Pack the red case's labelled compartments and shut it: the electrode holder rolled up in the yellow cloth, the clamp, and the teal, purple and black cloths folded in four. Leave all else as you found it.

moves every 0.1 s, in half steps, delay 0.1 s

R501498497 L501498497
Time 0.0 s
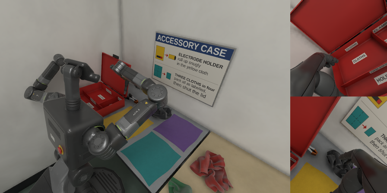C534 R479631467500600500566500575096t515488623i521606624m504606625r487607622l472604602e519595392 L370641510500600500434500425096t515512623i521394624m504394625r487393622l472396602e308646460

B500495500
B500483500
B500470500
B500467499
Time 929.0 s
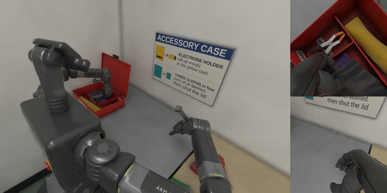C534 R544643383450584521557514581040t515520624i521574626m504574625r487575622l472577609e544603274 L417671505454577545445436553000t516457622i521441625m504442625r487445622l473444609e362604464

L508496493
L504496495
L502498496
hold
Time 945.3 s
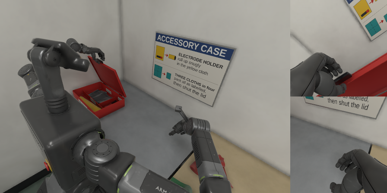C534 R543643383450584521557514581040t515520624i521574626m504574625r487575622l472577609e544603274 L417597514528592529436540434027t515474625i521433626m504433625r487432622l472430609e331599444

L486508485503500498500t500499500
L483508480502500496500
L477512477504500495500
L475514473504500495500t501499500
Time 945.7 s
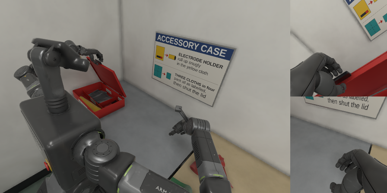C534 R543643383450584521557514581040t515520624i521574626m504574625r487575622l472577609e544603274 L413600510530590531438544435026t514474624i521433626m504433625r487432622l472430609e325601439

L474516472504500495500e469522465
L474516472504500495500e472524461
Re499504498 L475518473e474524460
L476518472505500497500e474518457
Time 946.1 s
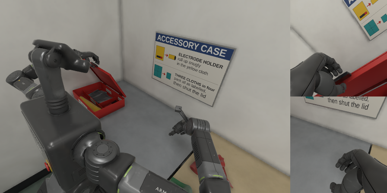C534 R543643383450584521557514581040t515520624i521574626m504574625r487575622l472577609e544604274 L407603505533588534439547436026t515473625i521433626m504433625r487432622l472430609e321605433

L477522474504500495500e476520456
L477524474504500495500
L478524476504500495500t501500500
L478526476
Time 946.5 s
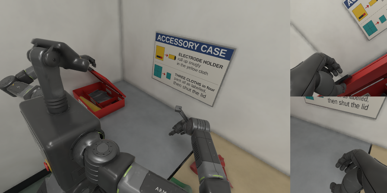C534 R543642382450584521557514581040t515520624i521574626m504574625r487575622l472577609e544604274 L402607499535586537441551438026t515474625i521433626m504433625r487432622l472430609e315609424

L478526476503500498500
L479526477504500495500t501499499
L480526479504500495500
L480528479502500496500
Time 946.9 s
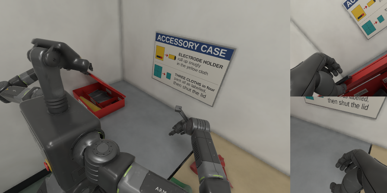C534 R543642382450584521557514581040t515520624i521574626m504574625r487575622l472577609e544604274 L397613494538584540442555439027t515475624i521433626m504433625r487432622l472430609e311613413

L482530478503500498500t500498500e492526456
L480530479505500497500e492524451
L483530480504500495500t500497500e494522452
L483534480502500496500e495520454
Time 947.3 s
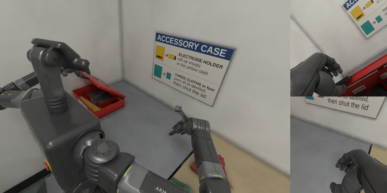C534 R543643382450584521557514581040t515520624i521574626m504574625r487575622l472577609e544604274 L392621489540581542444558441027t515475624i521433626m504433625r487432622l472430609e309618401

L484530482502502496500e498520457
L484536484502500496500
L486532485505500497500t501497500
L486536485503500498500
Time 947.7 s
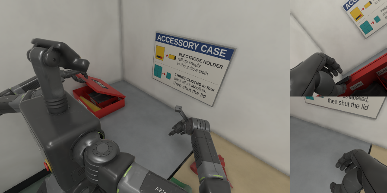C534 R543642382450584521557513581040t515520624i521574626m504574625r487575622l472577609e544604274 L389627486542579545446562443026t515474624i521433626m504433625r487432622l472430609e309622392

L486536485502500496500
L487536487502500496500
L490536487504500495500
L490538487505500497500t501498499
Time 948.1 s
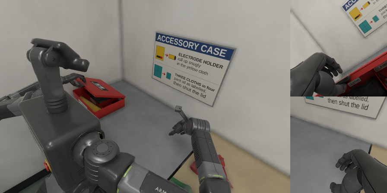C534 R543642382450584521557514581040t515520624i521574626m504574625r487575622l472577609e544604274 L386635482545576547448565445026t515473625i521433626m504433625r487432622l472430609e310628384

L490538487503500498500
L491538489502500496500e512526469
L492538491504500495500e509518469
L490538492504500495500e507510473
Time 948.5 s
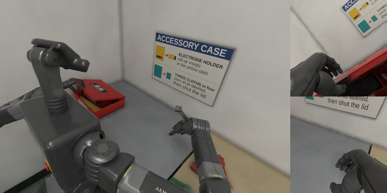C534 R543643382450584521557514581040t515520624i521574626m504574625r487575622l472577609e544604274 L384642480547574549449567446025t515473624i521433626m504433625r487432622l472430609e312633379

L493534492503500498500t500498500e503498482
L494532494503502498500t500499500e494484487
L497526495e493480492
L496524498502500499500e494484494
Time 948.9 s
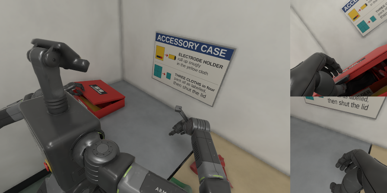C534 R543642382450584521557514581040t515520624i521574626m504574625r487575622l472577609e544604274 L382650479549571551451570449026t515474624i521433626m504433625r487432622l472430609e313633374

L499516498e497492495
L499512498e498494497
L500506500500500500500e499496498
Le499498498
